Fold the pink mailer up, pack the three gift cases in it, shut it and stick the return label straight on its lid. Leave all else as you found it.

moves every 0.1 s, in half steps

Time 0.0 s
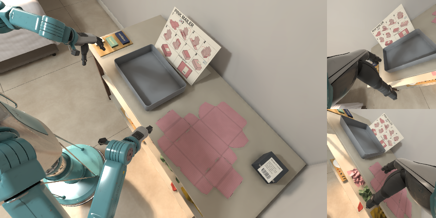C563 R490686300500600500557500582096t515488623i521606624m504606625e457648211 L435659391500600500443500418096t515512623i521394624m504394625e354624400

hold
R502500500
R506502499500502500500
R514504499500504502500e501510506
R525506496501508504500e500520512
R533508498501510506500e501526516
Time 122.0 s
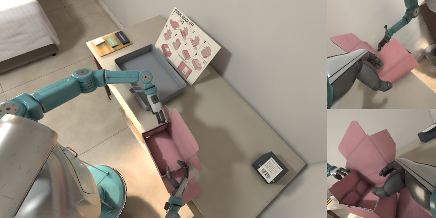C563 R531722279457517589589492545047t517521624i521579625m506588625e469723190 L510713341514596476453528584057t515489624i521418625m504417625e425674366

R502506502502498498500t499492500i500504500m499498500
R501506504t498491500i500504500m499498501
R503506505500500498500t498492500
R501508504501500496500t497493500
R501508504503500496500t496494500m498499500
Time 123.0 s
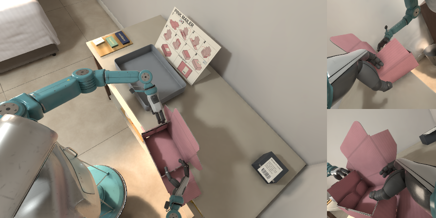C563 R532722281457517589589488545062t518508625i521584626m505584625e469723192 L510713341514596476453528584057t515489624i521418625m505417625e425674366

Rt497505500i500497500m499499500
Rt498506500 Lm499501500
Rt498504500i500498500
Lm499500500
Rt497498500i500501500 Lm500500501
hold
R500510500500500498500m500499500 Lt500499500
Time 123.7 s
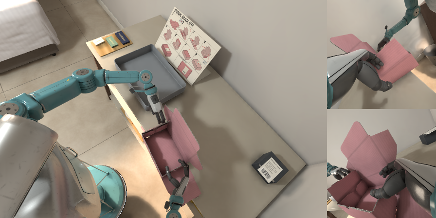C563 R532722281457517589588488545055t518513625i521583626m504584625e469723192 L510713341514596476453528584056t515489624i521418625m504418626e425674366

R502510500i501500500 L502502488i500501500m500501499
R502510502502498498500m499498500 L503502472m500501499
Rt496498500i500499500 L503504462498502500500
Rt495498500 L503506460496502499500
R500508500500500500500t494498499 L507512463492500497500
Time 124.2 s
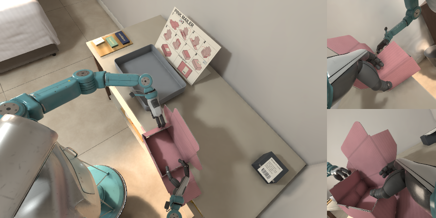C563 R533722281457517589588486545055t519513625i521582626m505582625e469723193 L511714334514596474453529583053t515488624i521421625m504419625e425676365

Rt493498499 L508518467491500496500i500500501m501500500
L509528473487500494500t500497500i500500501
R502510500t493497499m498500500 L510534481483500491500t500493500i500503500m500502500
Rt493497500 L508538487t501485499i500507499m500505500
Rt492497500 L508538491t501476496i500514498m500509499
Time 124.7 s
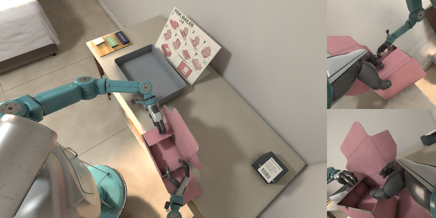C563 R533722281457517589588485545055t517512624i521582626m505582625e469723193 L513720328520591464455541580044t516482624i521425625m504421625e426683362

L507534493511500506500t502475494i500517497m500510498e514496492
Rt491497499m498500500 L509528494522502512500t499505501i501497501m500501501e523476494
L512526488531502518500t499513502i501492501
L512530488533500518500t499514503i500492501m500498501
Rt491498499 L509530494534500516500i500496500m500501500
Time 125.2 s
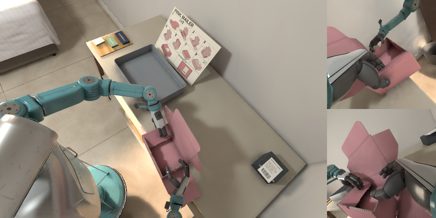C563 R533722281457517589588486545055t517512625i521582626m504582625e470723193 L515727326509598482453520586042t515481624i521425625m504425625e432678359

L504530499530500516500t500499500i500501500
L502534500522500512500i500502500
Rt491497499m500501500 L502538502515498509500i500501500m499500500
L499532504506500503500t500494500i500505500
Rt490498499 L499516506496500499500t500495500i500502500m500499500
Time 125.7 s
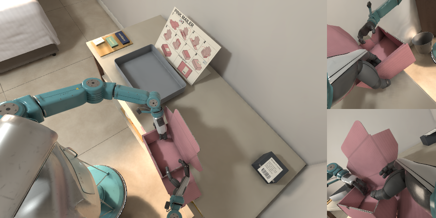C563 R533722281457517589588486545056t516511624i521582626m504582625e470723193 L515735326500600499452501588040t515480624i521426625m504425625e436677355

L497504508492502497500i499500500
L496500509491502494500t500496500i500499500
L497498508491502494500t500496500
L498498510491500494500t500496500
Rt492500499 L498498510489500496500t500496500i500501500
